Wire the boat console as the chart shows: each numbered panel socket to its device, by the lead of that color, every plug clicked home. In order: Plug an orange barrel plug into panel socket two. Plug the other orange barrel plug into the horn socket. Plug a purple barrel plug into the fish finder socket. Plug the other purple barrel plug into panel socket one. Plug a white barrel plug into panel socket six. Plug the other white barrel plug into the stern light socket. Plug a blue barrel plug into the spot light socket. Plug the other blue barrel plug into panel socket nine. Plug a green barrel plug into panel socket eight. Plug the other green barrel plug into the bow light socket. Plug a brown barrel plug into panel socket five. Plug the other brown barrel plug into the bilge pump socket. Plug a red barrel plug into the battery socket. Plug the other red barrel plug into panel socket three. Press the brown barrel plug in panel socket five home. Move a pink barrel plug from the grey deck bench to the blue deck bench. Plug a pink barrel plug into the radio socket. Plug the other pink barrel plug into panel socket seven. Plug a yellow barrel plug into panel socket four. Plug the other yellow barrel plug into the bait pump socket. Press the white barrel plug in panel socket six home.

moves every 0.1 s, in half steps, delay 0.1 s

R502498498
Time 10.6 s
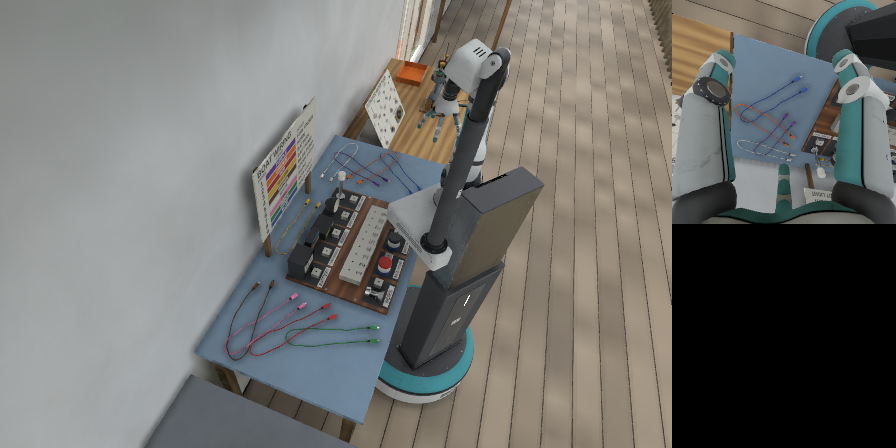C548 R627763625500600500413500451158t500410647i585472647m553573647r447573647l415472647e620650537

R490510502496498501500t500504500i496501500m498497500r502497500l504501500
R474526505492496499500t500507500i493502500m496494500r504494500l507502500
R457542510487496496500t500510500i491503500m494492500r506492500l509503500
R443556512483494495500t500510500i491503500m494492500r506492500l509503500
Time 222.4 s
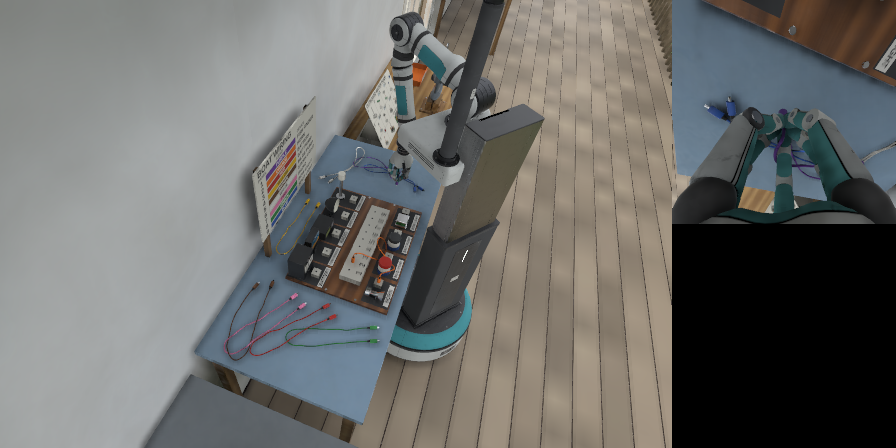C548 R588822611498600494443504582001t500491644i508497644m505507644r495507644l491496645e575661632

R471394540506500499500t500523482i469511470m480472470r519473470l533512469
R461394552509502502500t500526479i466512465m479470465r521470465l535513464
R454396561511504506500t500527478i464512463m478469463r522469463l537513462
R453398564511504506500
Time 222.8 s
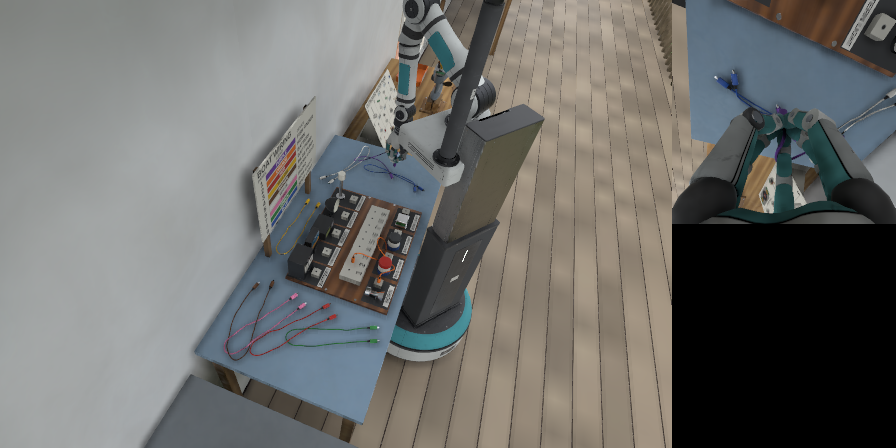C548 R580797621498600501443498582001t500492644i508497644m505507644r495507644l491497645e586630616

R453400564512504508500
R455402563512506508500
R456400561510506508500
R456398561510506510500
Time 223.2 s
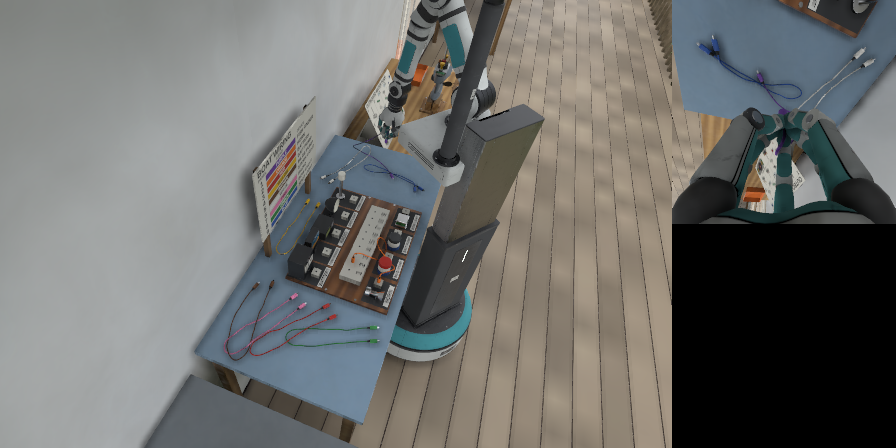C548 R570778633493599509446489584001t500492644i508497644m504507644r495508645l491497645e595618606

R456394561510506510500
R460392558508506509500t500525480i466511466m479470465r521470465l536512465
R465390553506508509500t500520485i471510475m482475474r518475474l530510474
R473386550506508509500t500521484i470510473m481474472r519474472l531511472
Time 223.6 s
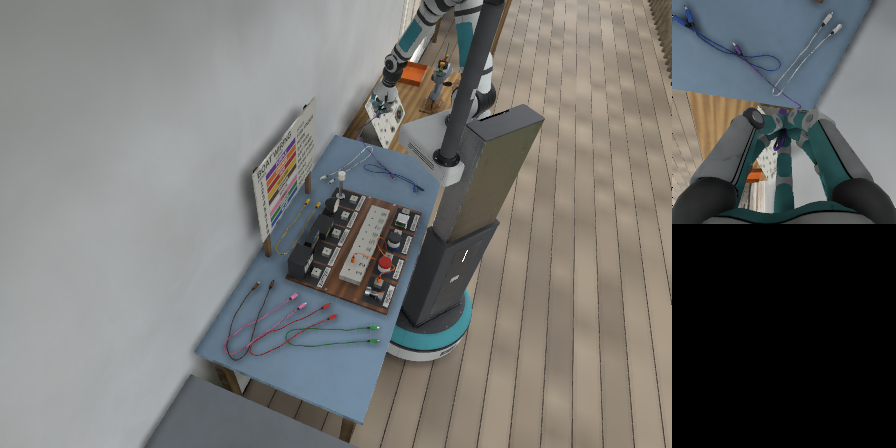C548 R560754647487598516451480585001t500492644i508497644m504507644r495508645l491497645e606609594

R486380543506508509500t500520485i472510475m482475475r518475475l530510474
R499378539505510507500t500523482i469511470m480472470r519472470l533511469
R512378530503510508500t500520485i472509475m482475474r518475474l530510474
R520382523501510508500t500523483i469511471m480472470r520472470l533511470
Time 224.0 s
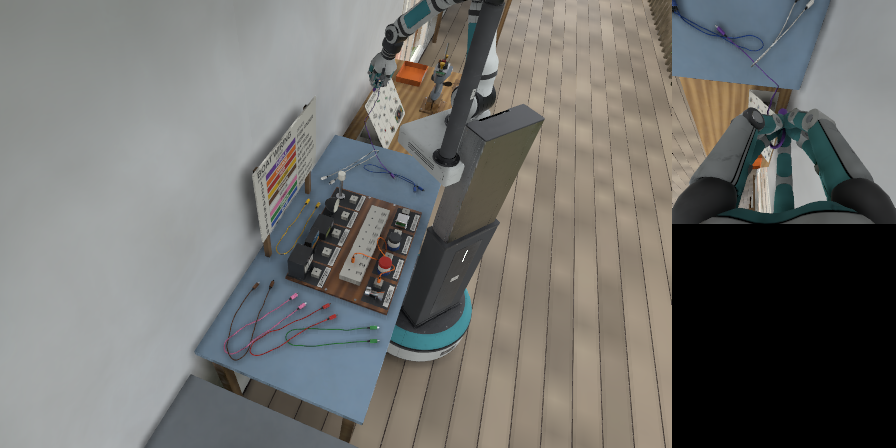C548 R556728657482596521459473587001t500492644i508497644m504507644r495508645l491497645e617604582

R523392516501510508500t500525480i466511466m479470465r521470465l536512465
R521406513501510506500t500526478i464512463m478469462r522469462l537513462
R518418509499508506500
R514426508498506509500
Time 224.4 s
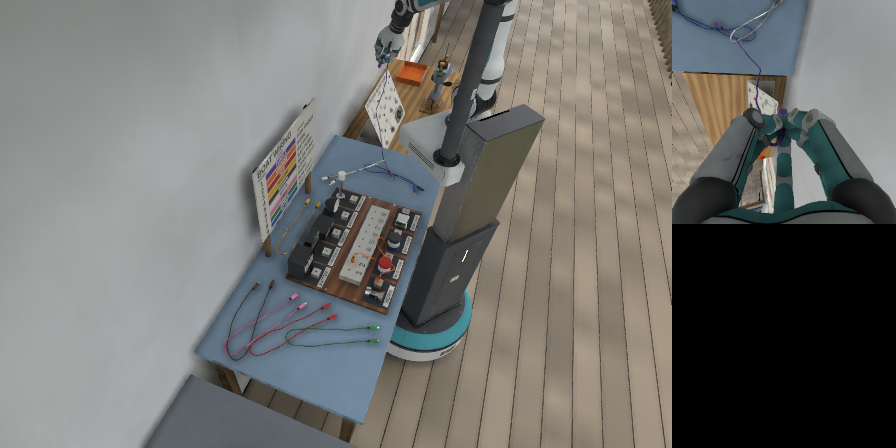C548 R560702661477595524468470590001t500492644i508497644m505507644r495508645l491497645e628602569

R511434506498504509500t500523482i468511470m480472469r520472469l533511469
R509436504498504509500t500518487i474509478m483476477r516477477l528510477
R504438499500502512500
R499440494505500515500
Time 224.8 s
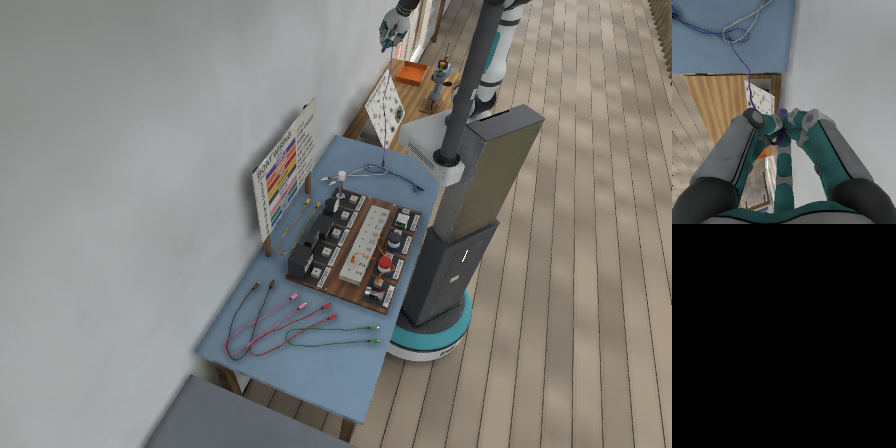C548 R561689662473593523473470591001t500492644i508497644m505507644r495508645l491497645e630602565

R487446486505496517500
R475454476503492516500
R466470470501490514500
R461482466498488513500
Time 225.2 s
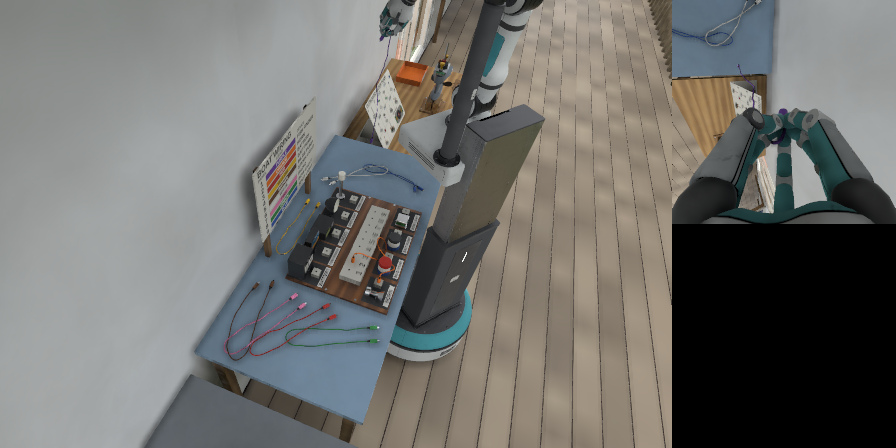C548 R557677658460588524474464589001t500492644i508497644m505507645r495508645l491497645e635603558

R476492478
R494496491498496502500
R502498500i473509477l528510476
hold
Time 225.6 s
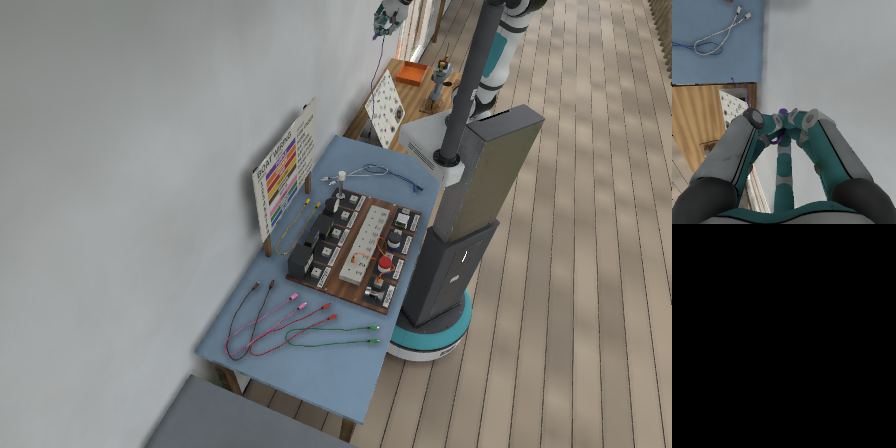C548 R552675654455587521471463588001t500492644i508497644m505507645r495508645l491497645e636603557

R504500501
hold
hold
R504498501
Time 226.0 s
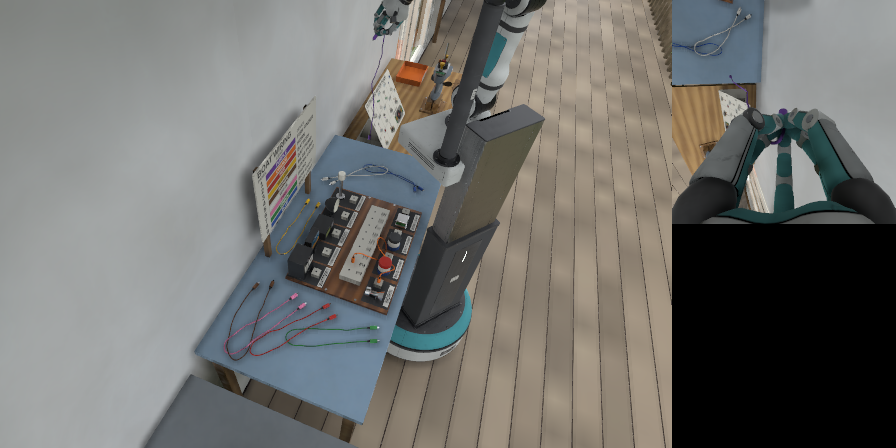C548 R552675654455587521471464588001t500492644i508497644m505507645r495508645l491497645e636603557

hold
hold
hold
hold
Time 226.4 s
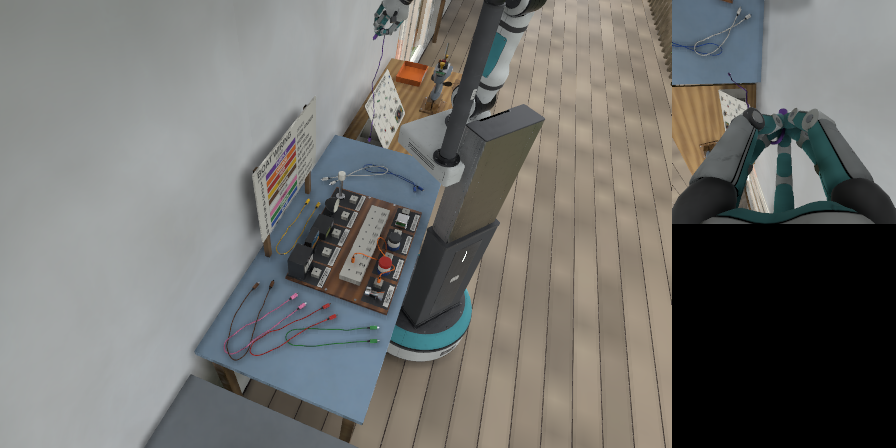C548 R552675654455587521471464588001t500492644i508497644m505507645r495508645l491497645e635603557

hold
hold
hold
hold
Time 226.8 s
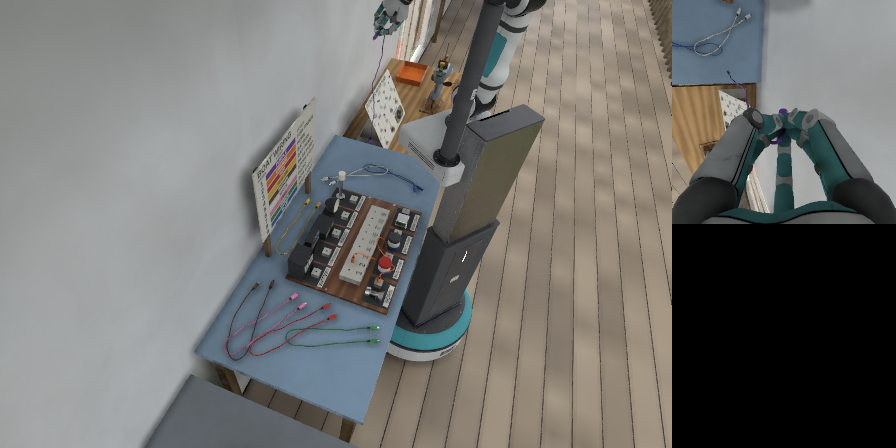C548 R552675654455587521471464588001t500492644i508497644m505507645r495508645l491497645e635603557

hold
hold
hold
hold
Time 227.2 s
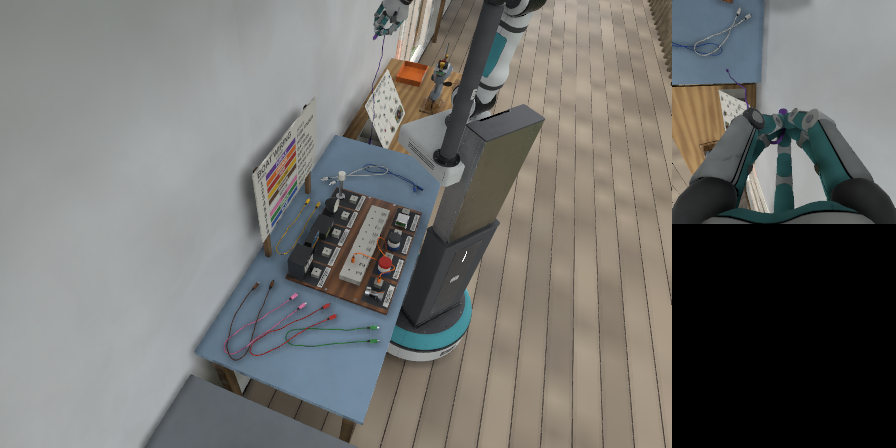C548 R552675654455587521471464588001t500492644i508497644m505507645r495508645l491497645e635603557

hold
hold
hold
hold
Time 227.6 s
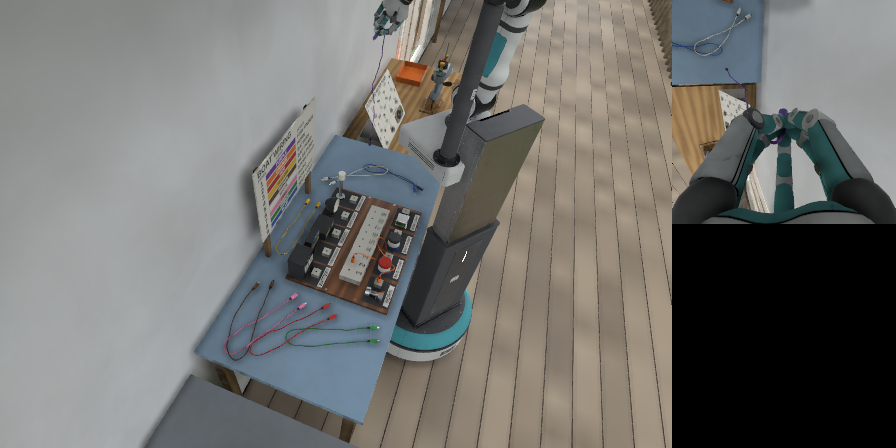C548 R552675654455587521471464588001t500492644i508497644m505507645r495508645l491497645e635603557

hold
hold
hold
hold
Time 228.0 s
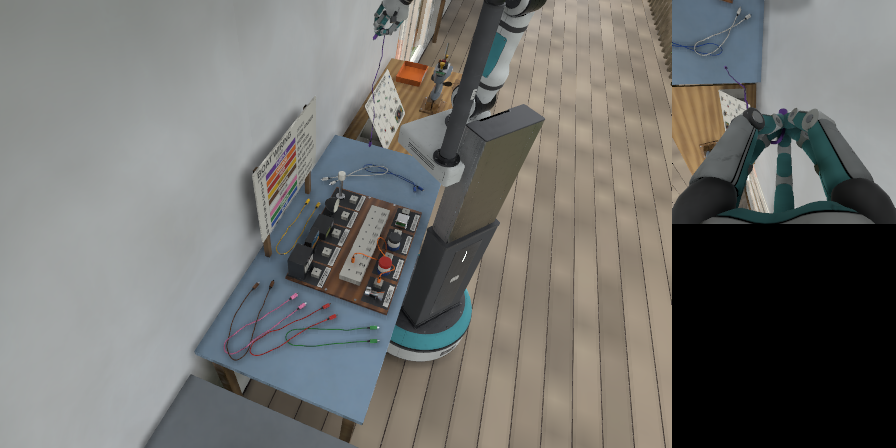C548 R552675654455587521471464588001t500492644i508497644m505507645r495508645l491497645e635603557

hold
hold
hold
hold
